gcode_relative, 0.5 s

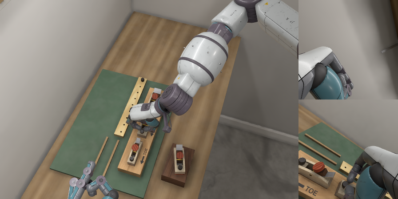R 622 -113 79, 0 0 -100, 100 7 0, 0, tips 24 41 133, 27 69 135, 8 55 83. L 603 222 432, 34 -93 17, -94 -34 -1, 0, tips 29 -54 100, 26 -60 154, 8 -54 93. Base. Camera 369 444 1130, 22 -54 -81, -92 -38 1

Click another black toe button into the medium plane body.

T1 G91 G1 X0.1 Y-0.1 Z-2.7 A0.0 B0.0 C0.0 S0.5
